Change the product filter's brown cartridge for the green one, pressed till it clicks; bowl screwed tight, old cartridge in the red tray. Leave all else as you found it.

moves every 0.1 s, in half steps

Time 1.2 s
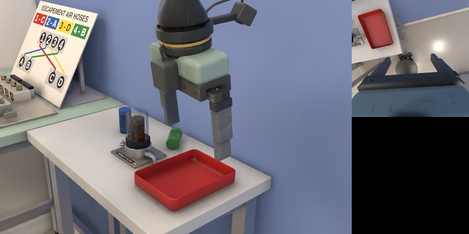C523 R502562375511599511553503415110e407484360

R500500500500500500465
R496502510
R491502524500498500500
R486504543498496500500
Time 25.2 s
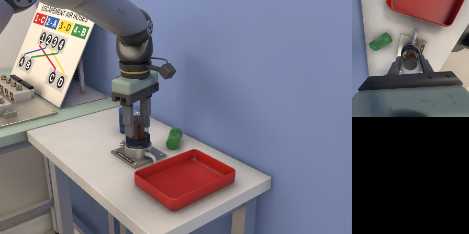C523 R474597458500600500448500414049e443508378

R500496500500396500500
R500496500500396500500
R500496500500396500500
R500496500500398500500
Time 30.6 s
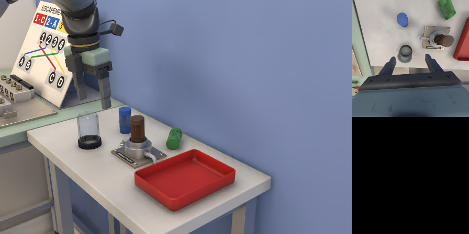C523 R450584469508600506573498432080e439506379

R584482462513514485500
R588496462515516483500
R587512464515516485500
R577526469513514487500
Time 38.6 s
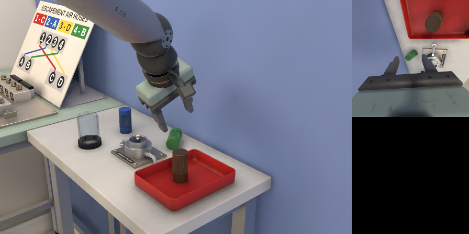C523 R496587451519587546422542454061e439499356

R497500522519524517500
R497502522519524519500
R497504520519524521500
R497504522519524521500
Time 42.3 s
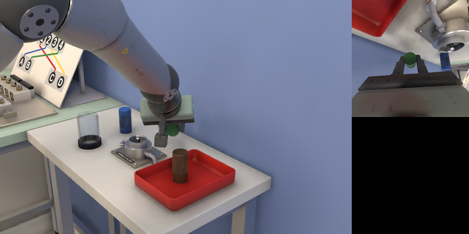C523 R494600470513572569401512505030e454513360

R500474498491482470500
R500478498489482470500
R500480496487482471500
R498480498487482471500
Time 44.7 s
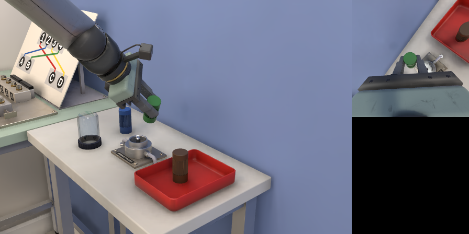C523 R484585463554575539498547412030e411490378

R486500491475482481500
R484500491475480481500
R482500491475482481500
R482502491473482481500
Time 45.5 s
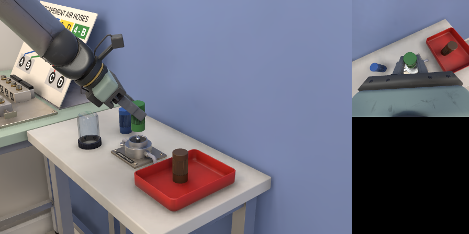C523 R476587459565571526534504406030e405489380

R494520498488494495500
hold
hold
R500500498
hold
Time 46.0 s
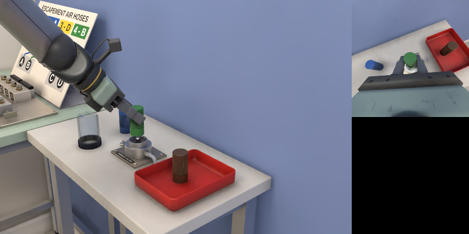C523 R475589458566571525535500406030e405490382

R500502500
R502506502498498498500
R502510502
R500512500500500500500
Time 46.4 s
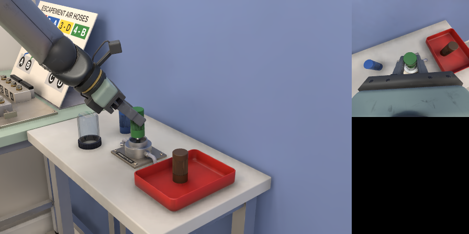C523 R476591459566571525536499407030e405491383

R500512498
R500510500
R500510500
R500510500
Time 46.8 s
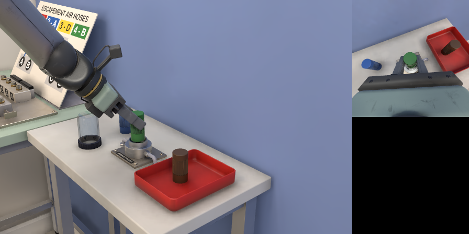C523 R475593459566571525536499407030e406491384

R500512500
R500514500
R500516500
R500516498
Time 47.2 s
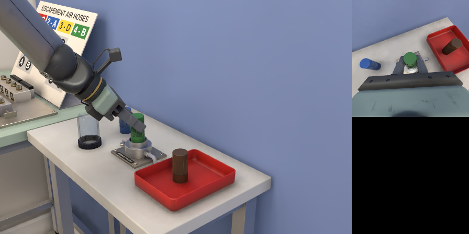C523 R475594459567570525536499407030e406492385

R500520500
R500522500
R500520500
hold
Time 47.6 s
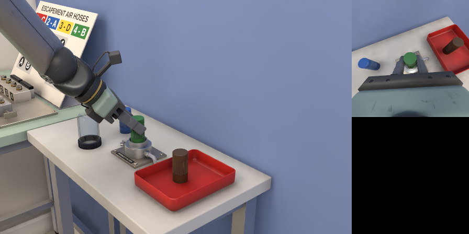C523 R475596459567570525536499407030e406492386

hold
R500512498
R500506498
R500502498
R500498498
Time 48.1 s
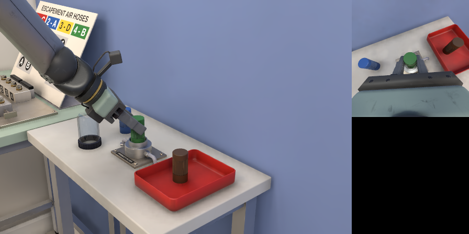C523 R476596459566570525536499407030e406492385

hold
hold
R500498498500500500540
R500498498500500500540
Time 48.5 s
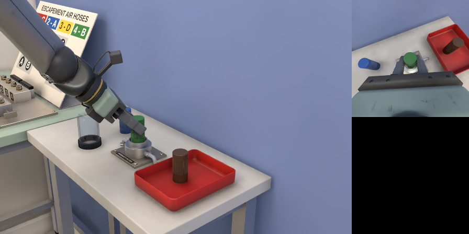C523 R476596459566571525536500407032e406492385

R500498498498500500540
R498500500498500500512
hold
hold
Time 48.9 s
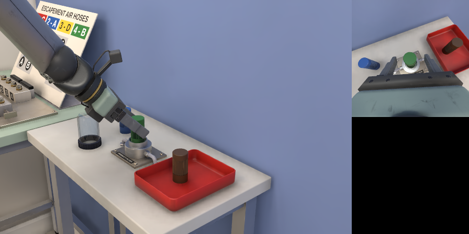C523 R475595458566571525536499407075e406492385

hold
R496486498
R488472497498500502500
R478462495493498512500
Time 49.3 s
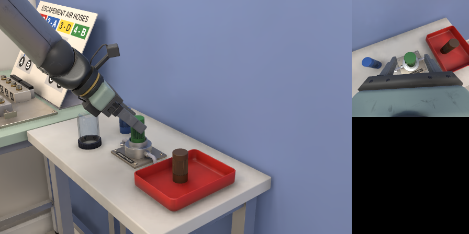C523 R474592458566571524536498407075e405491383

R470458499487494521500
R462466506485492525500
R457480514483490529500
R457490520483490531500
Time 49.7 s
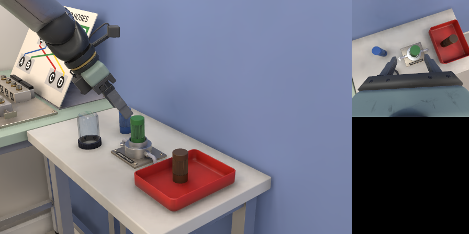C523 R465585460548586518543495410075e406489377

R457496522483490531500
R457500522483490529500
R459502522485490529500
R459504524485488531500
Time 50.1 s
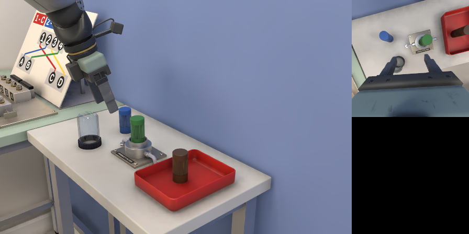C523 R455585465526596510551495414075e412491380

R457504524485488531500
R453504526487490531500
R453506526489490528500
R465512522493492520500
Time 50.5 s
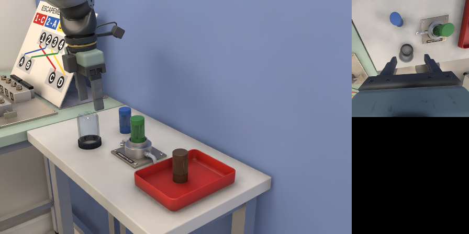C523 R445586470504600502559499419075e419497386

R477514515495496512500
R486508507498498506500
hold
hold
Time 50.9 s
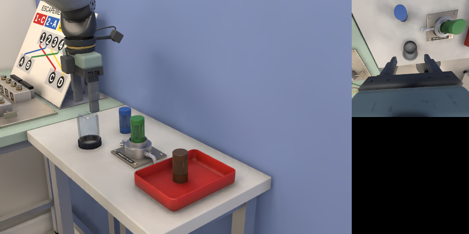C523 R443587471500600500560500420075e421499389

hold
R500516500
R500534500
R502550502
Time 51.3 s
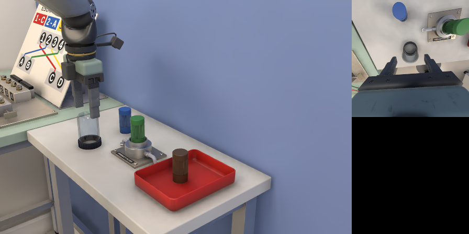C523 R443591471500600500560500420075e421500389

R502558502
R500556500
R500548500
R500536500500500500500
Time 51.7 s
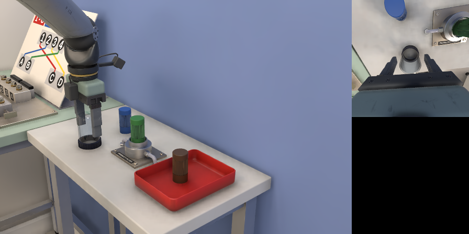C523 R443604472500600500560500420075e424503393

R500526500
R500514500
hold
hold
hold
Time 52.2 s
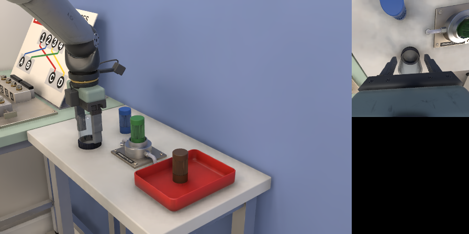C523 R443607472500600500560500420075e425505394

R500498500500500500460
R500498500500500500460
R500500500500500500460
R500500500500500500490
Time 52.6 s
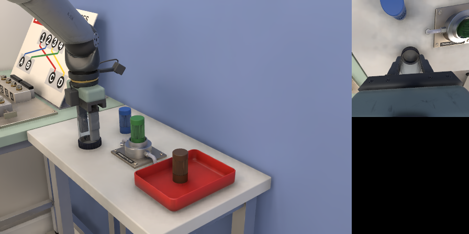C523 R443606472500600500560500420048e425505394

R500492500500500500490
R500476500500498500490
R500456500500496500500
R504440500500492500500
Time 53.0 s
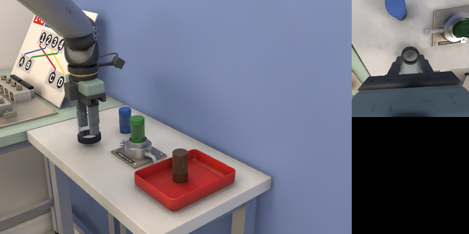C523 R443601472500600500561500421048e424503392

R510428496498486500500
R522418491498480500500
R537420482500476502500
R559434473500474502500
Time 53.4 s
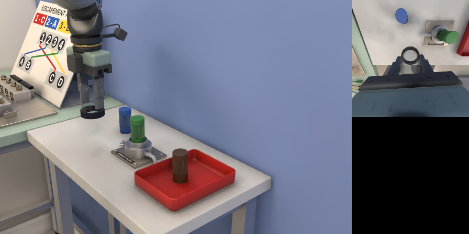C523 R448584469500600500572500430048e423499386

R575458467500474500500
R583482464500476500500
R579496465500480500500
R567504469500484500500
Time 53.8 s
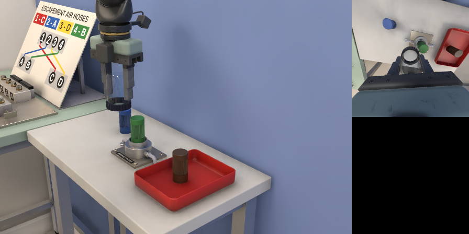C523 R465578462499600500583500445048e429500381

R551508478500488500500e535514482
R535512484e537518482
R522512491500498498500e525514487
R506504498500498498500
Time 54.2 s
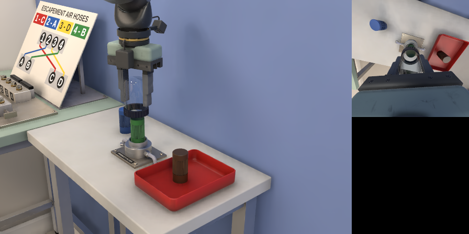C523 R474581458500600500586500450048e436503378

hold
hold
R500516500500504500500
R500534500500508500500
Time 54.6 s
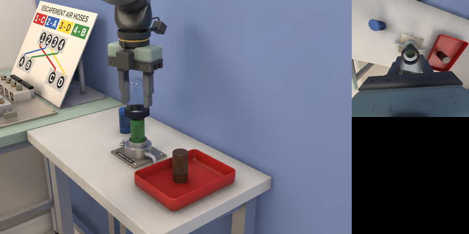C523 R474582458500600500586500449048e437504378

R500546500500508500500
R498550500502508500500
R500546500
R500536498500502500500
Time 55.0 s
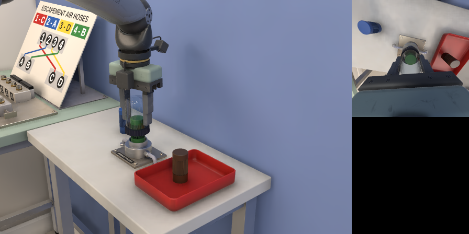C523 R474591458500600500583500445048e439506379

R500524500
R500518500
R500516500
R500512500
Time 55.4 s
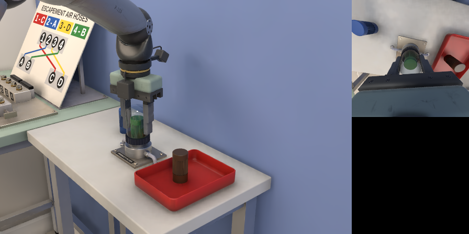C523 R474597458500600500583500444048e440507380

R500506500
hold
hold
R500506500500528500500
R500506500500558500500
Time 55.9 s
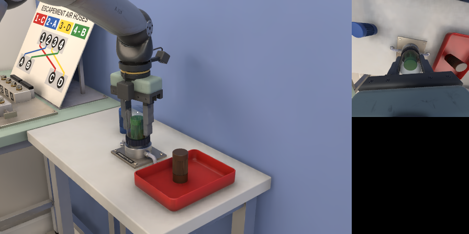C523 R474597458500600500578500437048e439507381

R500506500500580500500
R500506500500598500500
R500506500500606500500
R500506500500606500500
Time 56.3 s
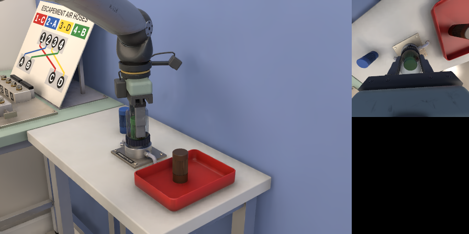C523 R474597458500600500519500402048e435505384

R500506500500606500500
R500506500500606500500
R500506500500608500500
R500506502500608500500
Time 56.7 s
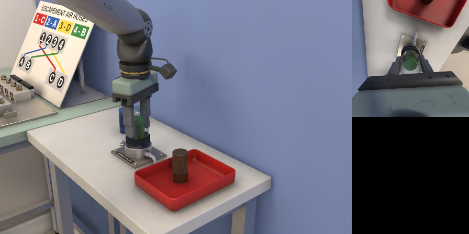C523 R474597458500600500442500419048e430503387

R500506502500606500500
R500506502500606500500
R500506502500608500500
R500506502500608500500
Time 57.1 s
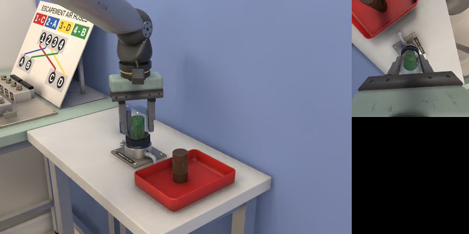C523 R474598458500600500401500486048e425503391

R500506502500608500500
R500506502500606500500
R500506502500606500500
R500506502500606500500
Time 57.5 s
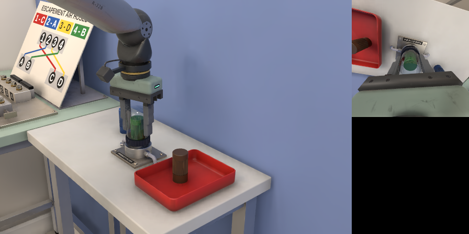C523 R474598458500600500422500563048e421503394

R500506502500606500500
R500506502500606500500
R502506502500608500500
R502506502500608500500
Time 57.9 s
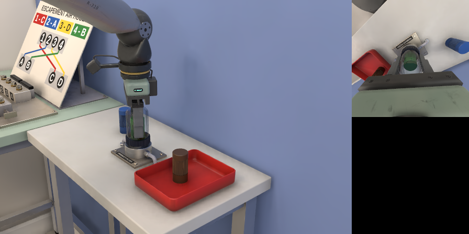C523 R474598458500600500492500600048e416503398

R502506500500606500500
R502506500500606500500
R502506500500608500500
R500506500500608500500
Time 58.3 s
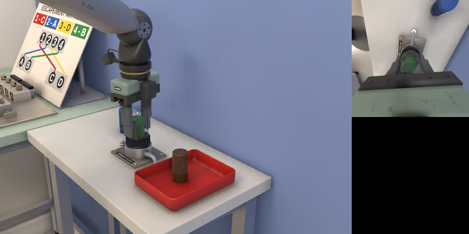C523 R474598458500600500567500574048e412504402

R500506500500606500500
R500506500500606500500
R500506500500608500500e475514527
R500506500500608500500
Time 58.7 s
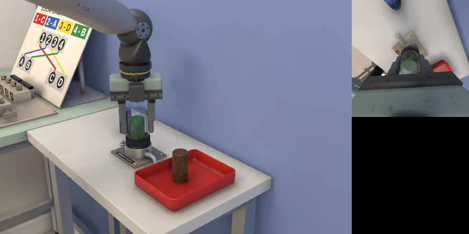C523 R474598458500600500600500502048e407506407

R500506500500606500500
R500506500500600500500
R500506500500562500500
R500506500500522500500
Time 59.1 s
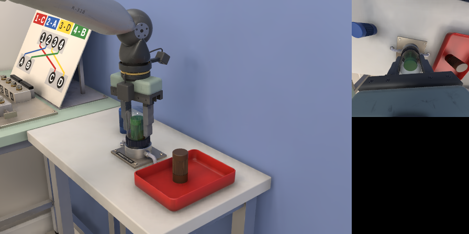C523 R474598458500600500580500440048e403508411

hold
hold
R500500500
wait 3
R500500500500500500511
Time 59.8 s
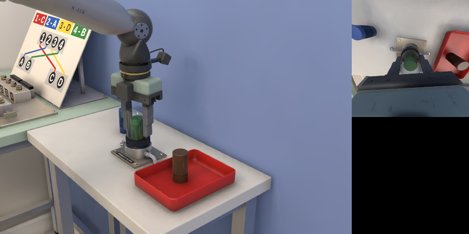C523 R474598458500600500579500438048e403508411

hold
R500500500500498500500
R500502500500464500500
R500504500500422500500
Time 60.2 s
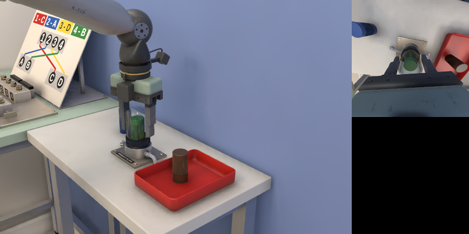C523 R474598458500600500582500442059e404508410

R500504498500402500500
R500500500500396500500
R500500500500396500500
R500500500500396500500
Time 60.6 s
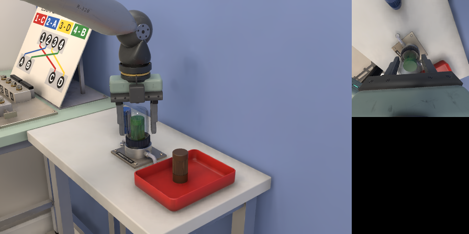C523 R474598458500600500597500523059e408506406

R500500500500398500500
R500500500500398500500
R500498500500398500500
R500498500500396500500
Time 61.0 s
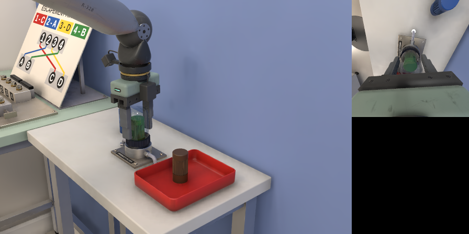C523 R474598458500600500552500586059e413504401

R500500500500396500500
R500500500500398500500
R500500500500398500500
R500500500498398500500
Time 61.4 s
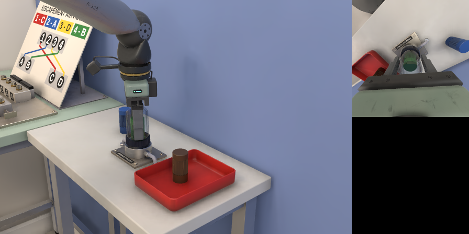C523 R474598458500600500474500597059e417503397

R500500500498398500500
R500500500500396500500
R502498500500396500500
R500500500500398500500
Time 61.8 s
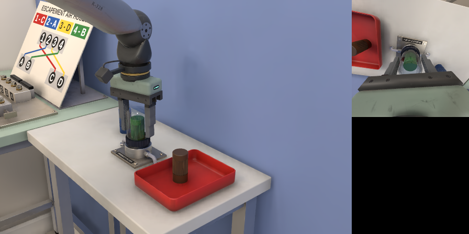C523 R474598458501600500413501549059e422503394

R500500500500398502500
R500500500500396500500
R500500500500396500500
R498500500500398500500
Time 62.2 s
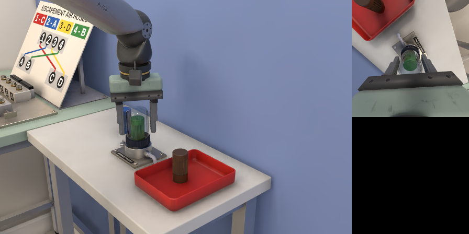C523 R474598458500600500404500471059e426503390

R500500500500398500500
R500500500500398500500
R500500500500398500500
R500500500500396500500
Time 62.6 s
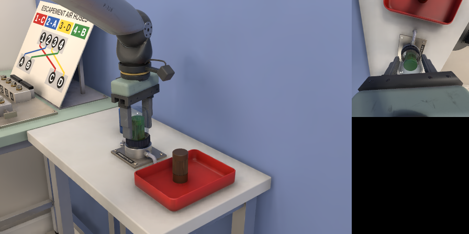C523 R474598458500600500453500412059e431504386

R500500500500396500500
R500500500500398500500
R500500500500398500500
R500500500500396500500
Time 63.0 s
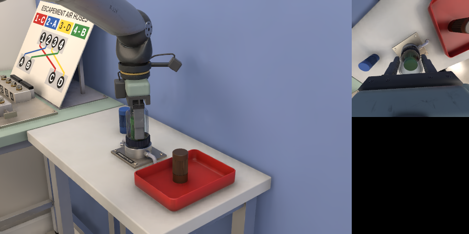C523 R474598458500600500531500405059e436506383

R500500500500398500500e517508487
R500498500500400500500
R500500500500432500500
hold
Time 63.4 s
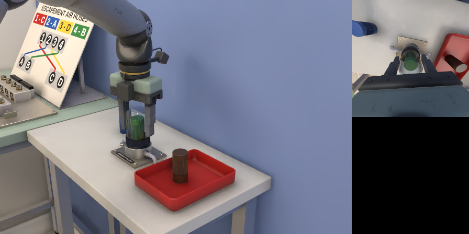C523 R474598458500600500582500443059e440507380

R500500500
R500500500500500500500
hold
R500500500500500500460
R500500500500500500460
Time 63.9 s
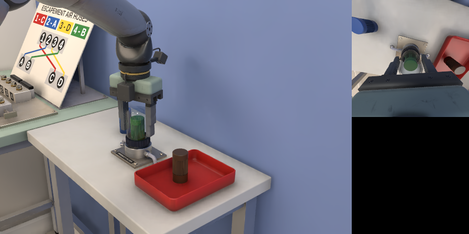C523 R474598458500600500585500447055e440508380

R500500500500500500460
R500500500500500500490
R500500500500504500490
R500500500500536500490
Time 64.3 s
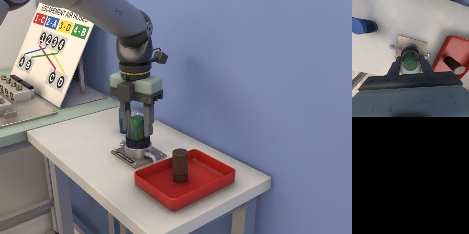C523 R474598458500600500584500446049e440507380

R500500500500578500500
R500500500500598500500
R500500500500602500500
R500500500500602500500
